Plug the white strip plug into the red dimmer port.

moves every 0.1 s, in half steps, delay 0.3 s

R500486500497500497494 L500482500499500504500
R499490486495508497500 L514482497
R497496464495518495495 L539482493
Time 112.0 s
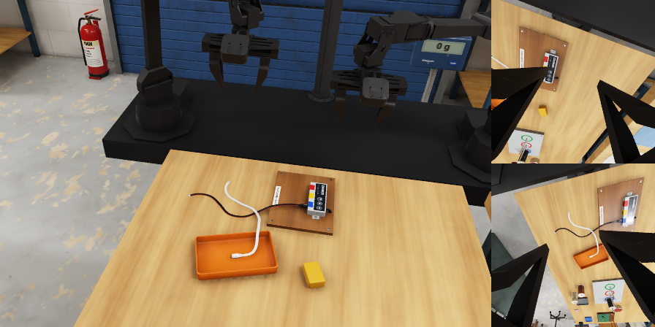C538 R498614455499600501598502482066 L564631449502600501598498481066

R497512427495536495500 L567480488
R496530390495554495494 L590472480
R496544365495568495500 L603472475
R496550355495572495494 L607476476
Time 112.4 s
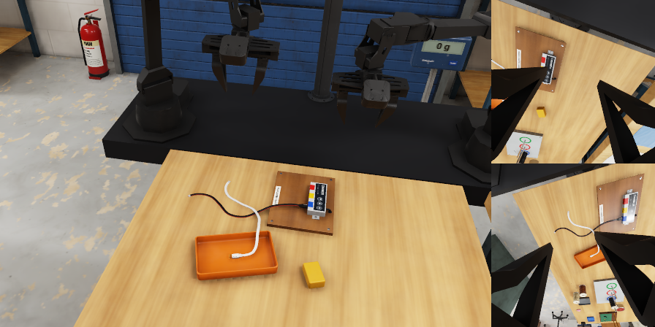C538 R498615453499600501598501478055 L567633449503600501598497481066

R496554357495574495500 L600478478
R495554361495574495495 L583480484
R498558365495574497500 L557482490
R503560368495574497494
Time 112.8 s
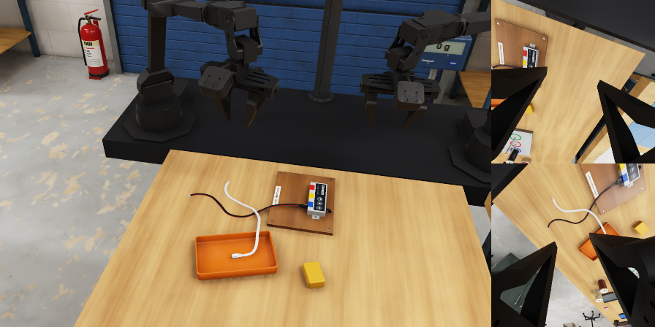C538 R498624433500600501584501445043 L582631446503600501598498481066

R503568370490572494500
R502576372484572492494
R501576385481568488500
R497570404481560490500
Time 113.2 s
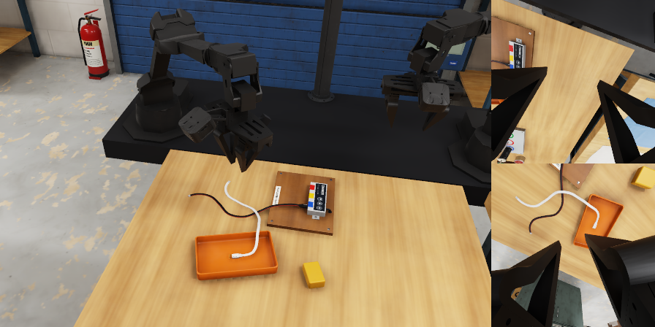C538 R498636412500600501554501416032 L590631444502600501598498482066

R496552431486544491500
R496536458490528494500
R496514476
R497498486
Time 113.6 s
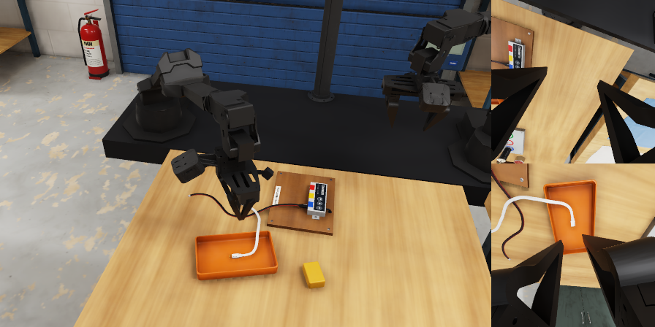C538 R498651396503600494521494402026 L590631444503600501598498482066

hold
hold
hold
hold
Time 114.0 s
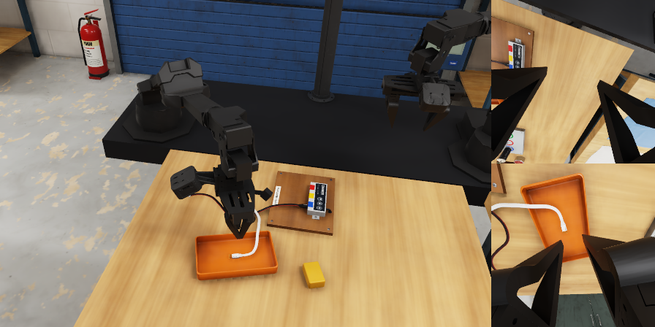C538 R498657392503600492513492401026 L590631444503600501598498482066

R497474497
hold
hold
hold
hold
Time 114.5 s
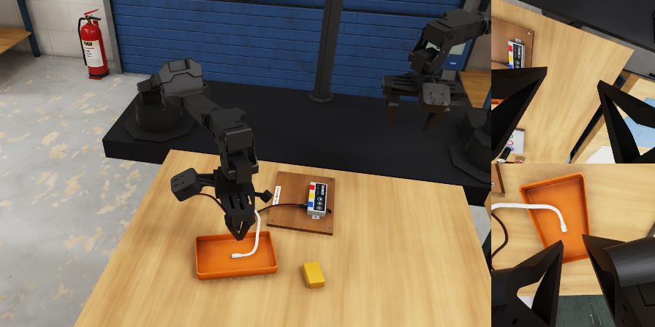C538 R498658392503600493513492401026 L590631444503600501598498482066

R502474501496502499493
R504486507497502503500
R508514515502504508500
R511540520507504511500
R512538518504506509500
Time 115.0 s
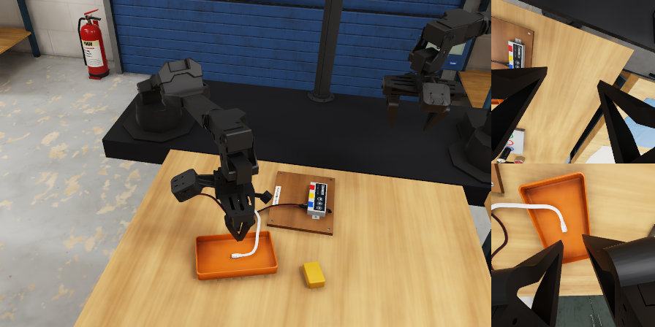C538 R498658392503600493513493401019 L590631444503600501598498482066

R511540512504506509500
R503526505
R500508502497502503500
hold
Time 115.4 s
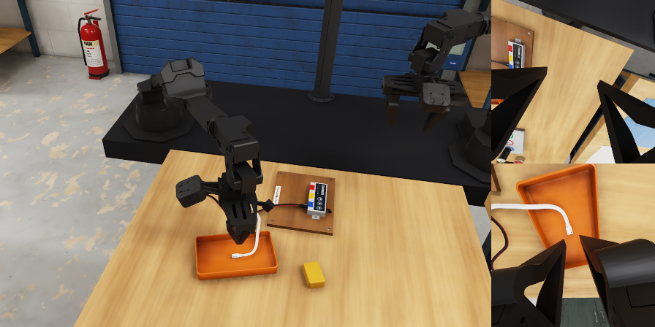C538 R499665395498600497510497401019 L590631444503600501598498482066

R502480500
hold
L503482497
hold
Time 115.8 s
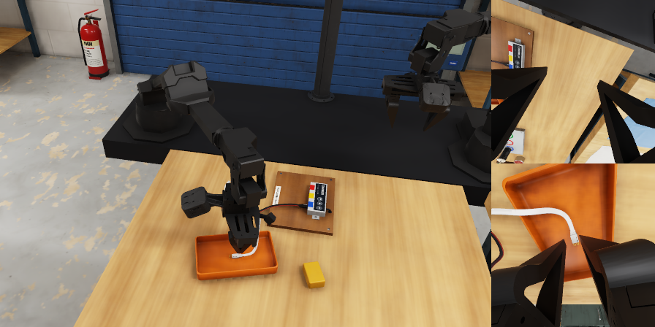C538 R498673396494600500509501400019 L590631444503600501598498482066

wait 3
R506456490489502497500
R505460486
R503464485487502497500
R503468487
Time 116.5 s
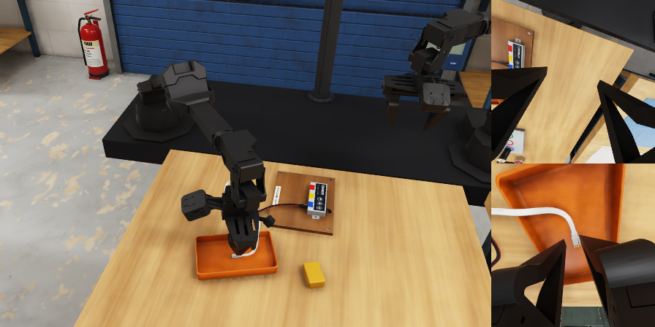C538 R498674396493600501509501400019 L591631444503600501598498481066

R502470489
R502466491
hold
hold
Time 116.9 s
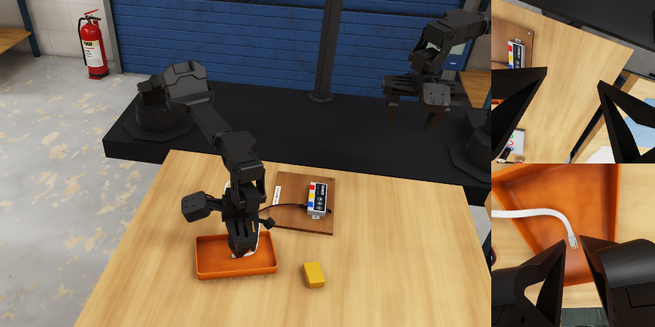C538 R498675395493600499508499400019 L591631444503600501598498481066

R500458492491502498500
R498460492
hold
hold
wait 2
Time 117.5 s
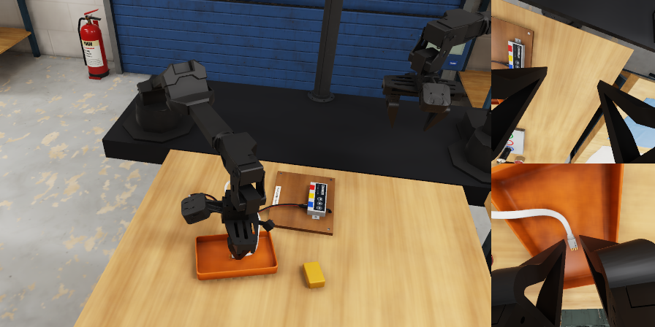C538 R498676395493600499508499400019 L591631444503600501598498482066

R500456492491502498481
hold
hold
hold
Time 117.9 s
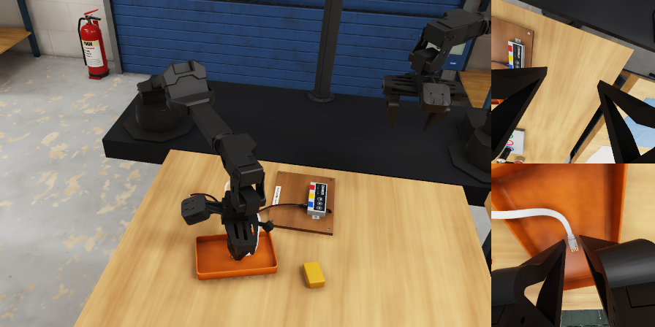C538 R498677395493600499508499400019 L591631444503600501598498482066

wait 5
R504444499
R505430505493496498500
R508412515491478498500
R512398526491452498500
R520394540489422498500
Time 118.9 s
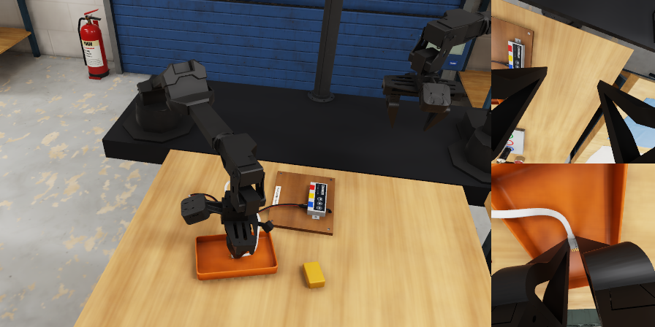C538 R497677396492600499507499400009 L591631444503600501598498482066

R526398555489400498500
R533406568489388498500
R541418576490382500500
R546430581490380500500
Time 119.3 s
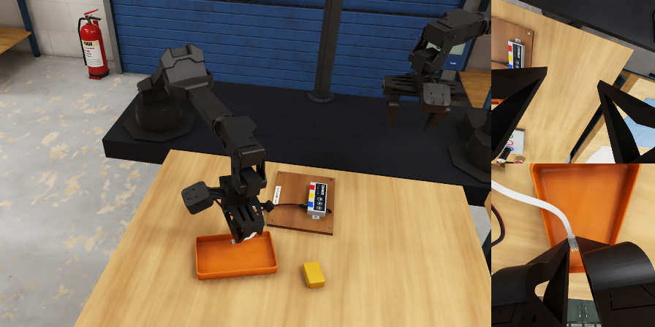C538 R498668400492600497534500406009 L591631444503600501598498482066

R554440586489380498500
R556448587489380498500
R558454587489382498500
R560464586489382498500
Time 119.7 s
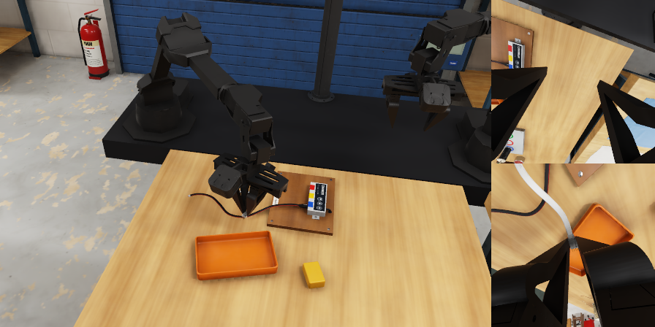C538 R503661412495600492585500447009 L591631444503600501598498482066

R562470586491380496500
R564478585491380496500
R565484583491380496500
R567500581493384496500
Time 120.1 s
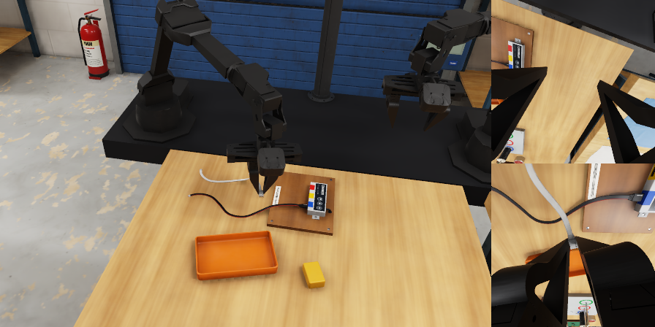C538 R512660426500599489599501511009 L591631444503600501598498482066

R570516576495386497500
R568516560495396495500
R566510542494410493500
R558514527494432493500
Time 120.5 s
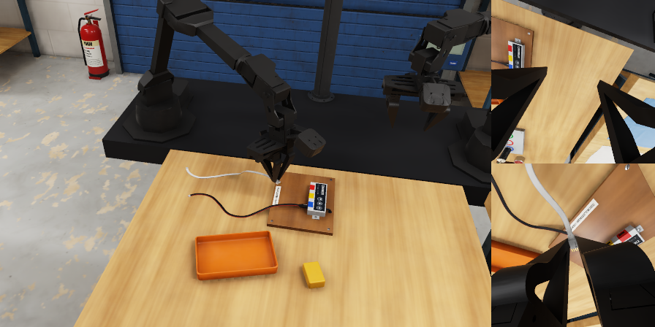C538 R521663439507599491571501571009 L591631444503600501598498482066

R549518515497452495500
R542512504
R536504497
R527494493
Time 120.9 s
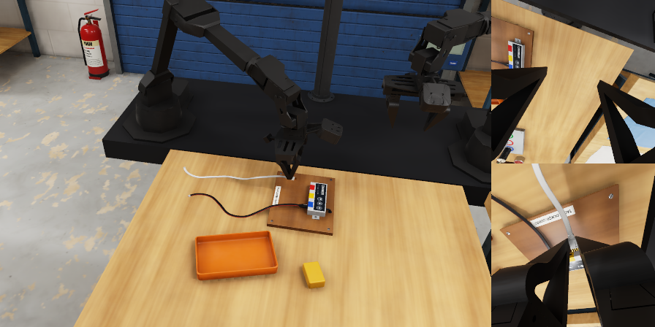C538 R530667446512599494529502596009 L591631444503600501598498482066

hold
hold
hold
hold
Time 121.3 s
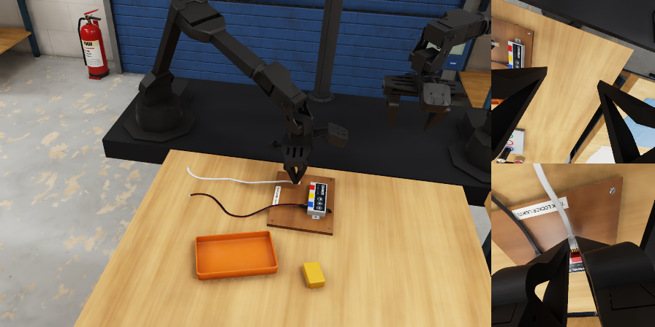C538 R533671447513599496522501598009 L591631444503600501598498482066

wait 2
R510484489497500497500
R509488486499500496500
R508492484501500496500
R508496484503502495500
R510494483
R513492487501502494500
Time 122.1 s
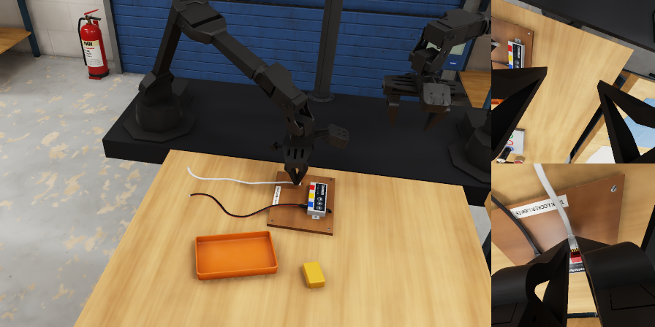C538 R534671447513599496522501598009 L591631444503600501598498482066

R518488491499502494500
R524486496
R523484494
hold
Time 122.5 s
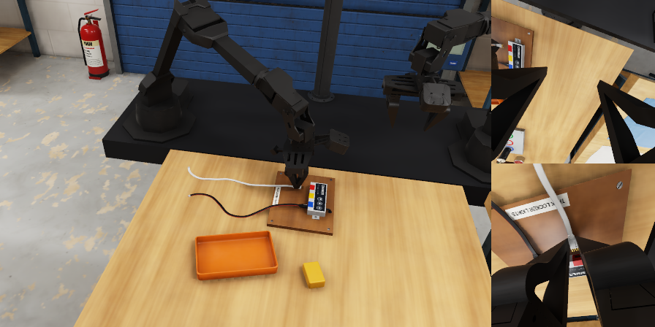C538 R534673446513599499523498597009 L591631444503600501598498482066

hold
R516480496
hold
hold
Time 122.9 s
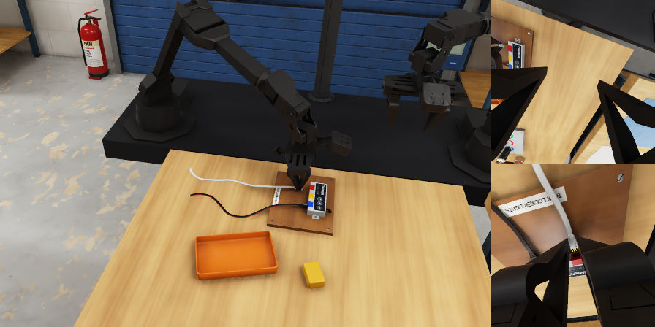C538 R535674446513599499523498597009 L591631444503600501598498482066

R513480495497500497500
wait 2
R517482494
R519484493
R523484494
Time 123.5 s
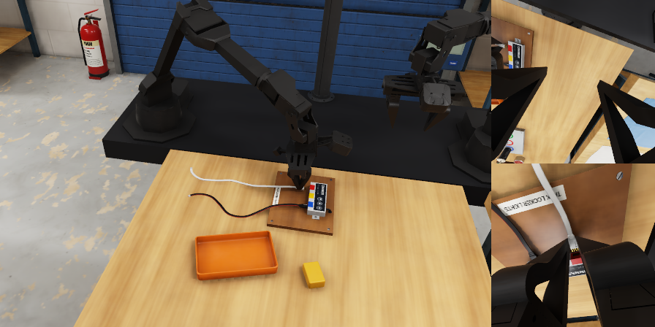C538 R536674446513599500523497597009 L591631444503600501598498482066

R524484496
R521482495
hold
R517482494
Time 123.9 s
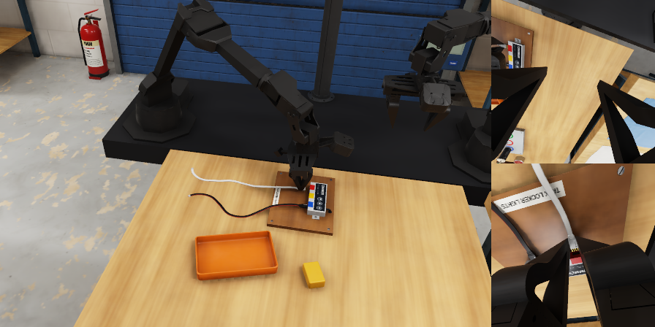C538 R537674446513599500524497597009 L591631444503600501598498482066

R519482493497500495500
hold
hold
hold
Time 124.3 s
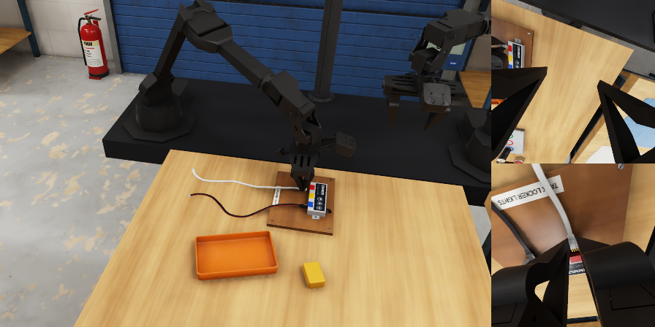C538 R537674446512599500524497597009 L591631444503600501598498482066

R516482496
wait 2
R521480501497498495500
R526478506
R531476509497496495500
R536476514
R544474518496494493500
R551472523496494491500
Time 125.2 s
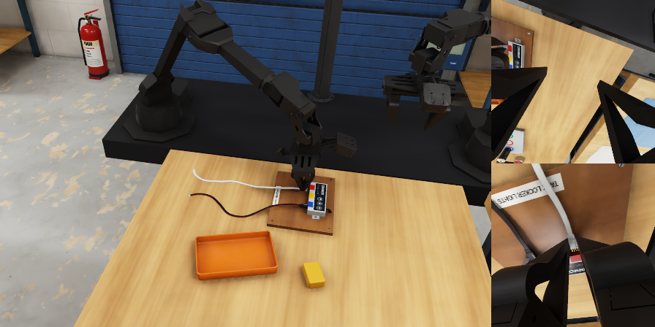C538 R538674445512599500524497597009 L591631444503600501598498482066

R559470525495492489500
R566468527
R573464532495490487500
R578462535
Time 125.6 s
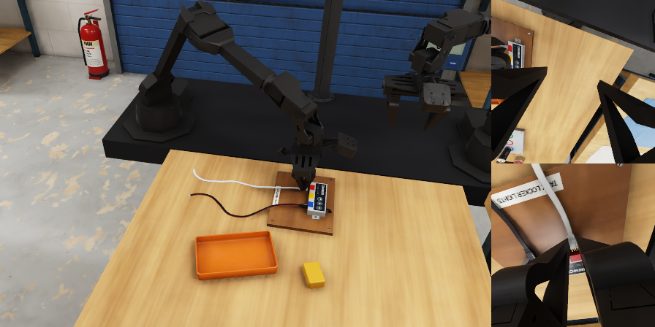C538 R538674446511599500524497597009 L591631444503600501598498482066

R577462537494488485500
hold
hold
hold
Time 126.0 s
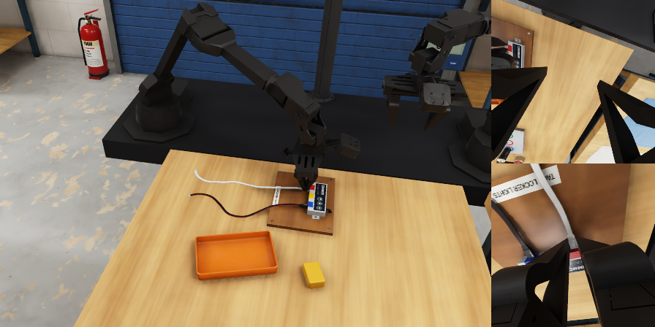C538 R539674445510599501524497597009 L591631444503600501598498482066

hold
hold
R553466522495492487500
R535470510494494491500
R520472499494498493500
R511474493495500495517
R508474492
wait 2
R506470490
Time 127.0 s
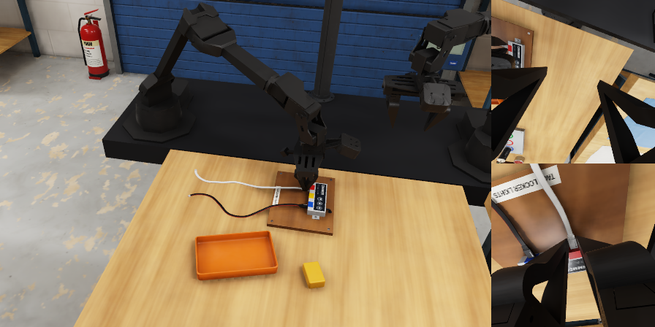C538 R539674445510600501524497597025 L591631444503600501598498482066

R503448489494500493500
R497424488494502491500
R490398486492500492500
R482378486491500490515
R475376492492500492500
R469380499494500493522
